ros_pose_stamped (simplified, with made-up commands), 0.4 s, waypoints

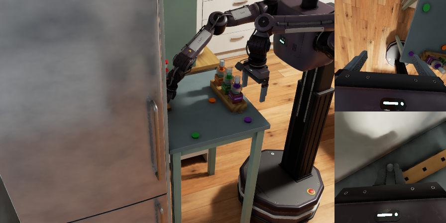R 723 -216 919, 37 -22 -90, -51 -86 0, 17. L 489 217 1194, 0 0 -100, 0 -100 0, 110. Base. Camera 1314 1222 2058, -32 -73 -60, -91 42 -3
right_pose: {position: {x: 0.7235, y: -0.2156, z: 0.9189}, orientation: {x: 0.940, y: -0.259, z: 0.215, w: 0.060}}
right_gripper: {position: 0.0172}
left_pose: {position: {x: 0.4886, y: 0.2170, z: 1.1944}, orientation: {x: 1.000, y: 0.000, z: -0.001, w: 0.000}}
left_gripper: {position: 0.1100}
base: {forward: 0.0000, left: 0.0000, turn_left: 0.000}

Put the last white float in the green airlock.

right_pose: {position: {x: 0.6122, y: -0.2044, z: 1.0009}, orientation: {x: 0.900, y: -0.375, z: 0.206, w: 0.084}}
right_gripper: {position: 0.0133}
left_pose: {position: {x: 0.4880, y: 0.2168, z: 1.1947}, orientation: {x: 1.000, y: 0.000, z: -0.001, w: 0.000}}
base: {forward: 0.0000, left: -0.0002, turn_left: 0.000}
